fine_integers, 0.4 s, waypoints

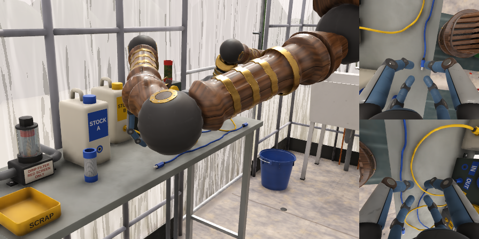R 585 25 90, 37 2 -93, 70 -66 27, 43, tips 0 -32 178, 32 0 179, 0 31 178, -32 0 179. L 572 310 95, 4 -21 -98, -62 -78 14, 43, tips 0 32 179, 32 0 179, 0 -31 178, -32 0 178. Base. Camera -87 1067 462, 57 -77 -29, -80 -60 2
58515,2484,8995,26951,12166,5320,4348,0,-3171,17849,3191,-16,17887,-6,3137,17833,-3234,31,17894,57239,30959,9508,27916,-9555,1541,4344,0,3181,17862,3158,-14,17869,16,-3123,17844,-3155,-14,17843,0,0,0

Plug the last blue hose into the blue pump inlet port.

56052,-1181,9155,28528,12111,1521,4355,0,-3159,17933,3236,-21,17861,-12,3187,17835,-3229,31,17898,55960,30676,8728,28855,-11884,195,4348,0,3117,17864,3218,-12,17887,51,-3098,17878,-3099,-28,17840,5,-3,-1
